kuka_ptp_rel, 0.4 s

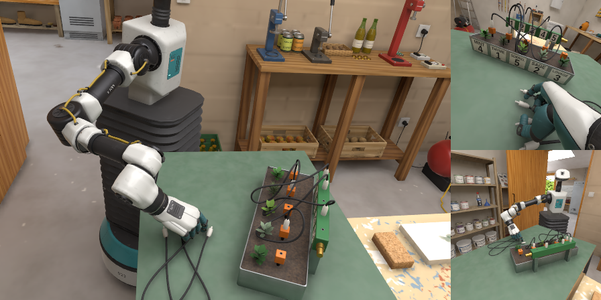R joints 15 74 83 104 -66 -15, 465 -515 16, -7 37 -93, 98 19 0, 21, tips 17 29 106, 21 87 125, 7 43 74, -10 40 66, -21 40 59. Torso joints 250. Base. Camera 787 -1110 701, -32 78 -54, 90 43 9

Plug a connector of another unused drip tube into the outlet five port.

PTP_REL {A1 7.13, A2 -6.29, A3 -2.36, A4 -7.56, A5 -5.65, A6 1.06}
GRIP(20.8)
